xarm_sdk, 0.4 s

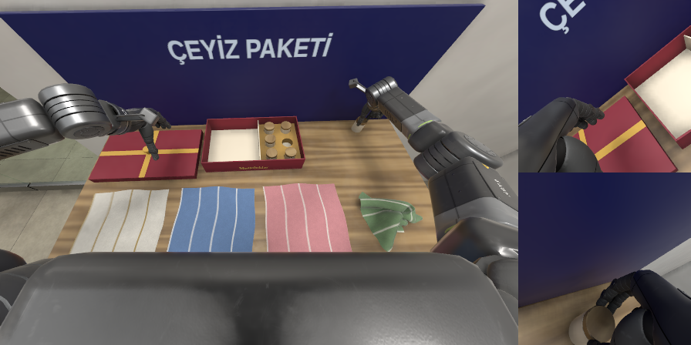R 641 -459 61, -1 0 -100, 67 -74 -1, 37, tips 15 20 124, 24 73 126, 6 71 126, -10 40 58, -21 40 52. L 401 292 212, 0 0 -100, -100 0 0, 96, tips 15 12 123, 21 -106 124, 4 -106 125, -13 -107 122, -28 -104 102. Base. Head 0 60. Camera 65 0 614, 49 0 -87, 0 -100 0
right.set_servo_cartesian([641.3, -458.7, 60.6, -179.7, 0.2, 42.2])
right.set_gripper_position(331)
right.move_thumb(15.0, 19.5, 124.2)
right.move_index(24.1, 72.7, 125.7)
right.move_middle(6.3, 71.2, 125.6)
right.move_ring(-9.6, 40.5, 57.6)
right.move_little(-21.2, 40.1, 52.4)
left.set_servo_cartesian([401.2, 292.5, 212.4, -179.9, 0.0, -90.0])
left.set_gripper_position(850)
left.move_thumb(15.1, 12.0, 123.1)
left.move_index(21.1, -105.7, 124.2)
left.move_middle(4.0, -106.2, 125.3)
left.move_ring(-12.5, -106.9, 121.5)
left.move_little(-28.1, -104.4, 102.2)
base.move(0.0, 0.0, 0.0)
head.move(0.0, 59.9)

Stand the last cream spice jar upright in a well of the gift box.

right.set_servo_cartesian([641.4, -458.7, 114.3, -179.7, 0.2, 42.2])
right.set_gripper_position(200)
right.move_thumb(16.1, 37.2, 121.2)
right.move_index(22.9, 63.8, 124.2)
right.move_middle(6.2, 62.3, 123.0)
right.move_ring(-10.0, 42.9, 55.8)
right.move_little(-21.1, 40.8, 51.0)
left.set_servo_cartesian([401.0, 292.4, 212.6, -179.9, -0.1, -90.0])
base.move(0.1, 0.0, 0.0)
